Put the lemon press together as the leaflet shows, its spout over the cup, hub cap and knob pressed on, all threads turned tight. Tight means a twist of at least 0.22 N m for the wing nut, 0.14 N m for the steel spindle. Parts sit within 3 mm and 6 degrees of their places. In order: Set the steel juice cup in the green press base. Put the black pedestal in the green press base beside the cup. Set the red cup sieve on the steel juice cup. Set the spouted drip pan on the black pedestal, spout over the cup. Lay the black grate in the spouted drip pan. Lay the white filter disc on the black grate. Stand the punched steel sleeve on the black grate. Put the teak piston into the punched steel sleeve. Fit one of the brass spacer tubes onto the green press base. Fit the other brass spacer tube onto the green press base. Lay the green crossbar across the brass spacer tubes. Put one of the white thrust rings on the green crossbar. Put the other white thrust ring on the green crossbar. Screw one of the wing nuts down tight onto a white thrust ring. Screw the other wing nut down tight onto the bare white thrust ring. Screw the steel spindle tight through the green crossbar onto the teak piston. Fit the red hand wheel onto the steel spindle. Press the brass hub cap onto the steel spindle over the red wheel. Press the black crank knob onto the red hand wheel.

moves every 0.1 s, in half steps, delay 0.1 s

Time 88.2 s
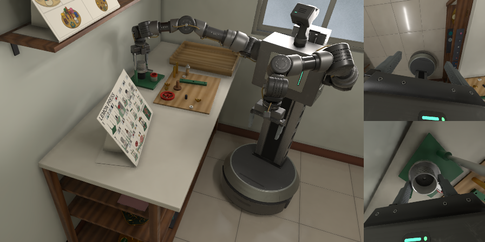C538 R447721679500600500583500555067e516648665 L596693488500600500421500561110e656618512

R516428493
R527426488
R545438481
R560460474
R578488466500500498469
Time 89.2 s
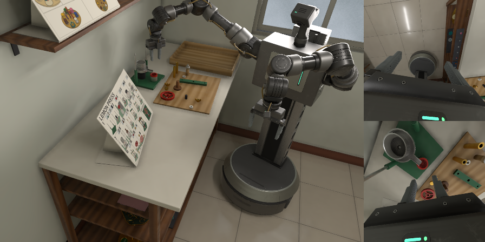C538 R473707667500600500583500555036e532624686 L596693489500600500421500561110e656618512

R599542453
R595544455
R587546460
R576546464
R560542472
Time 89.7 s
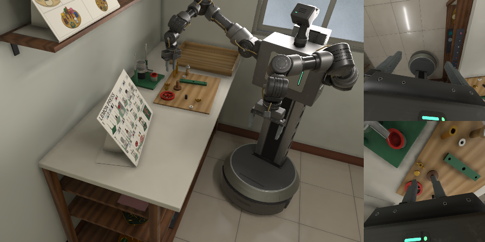C538 R497718656500600500583500555036e537629699 L596693488500600500421500561110e656618512

R543536481
R527528488
R512520495
R502510498
R500506500
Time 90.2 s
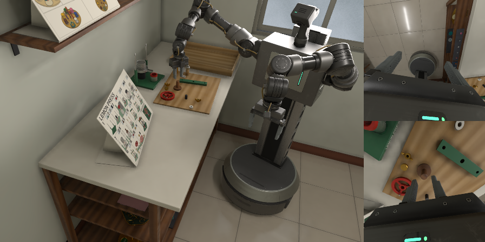C538 R507726651500600500583500555036e535634701 L596693488500600500421500561110e656618512

hold
hold
hold
hold
R500518500
R500536500500498502500
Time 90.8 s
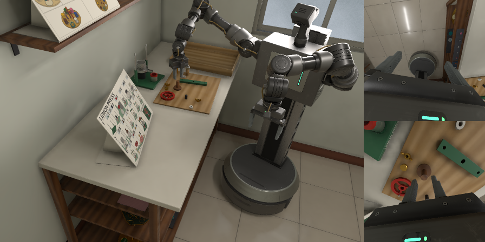C538 R507727651500600500583500555036e535635701 L596693488500600500421500561110e656618512

R500546500
R500540500
R500528500
R500514498
hold
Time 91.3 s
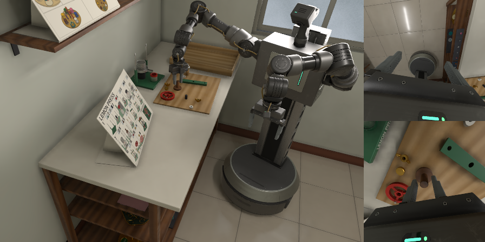C538 R507737651500600500583500556036e532641701 L596693488500600500421500561110e656618512

hold
hold
R500500500500500500464
hold
hold
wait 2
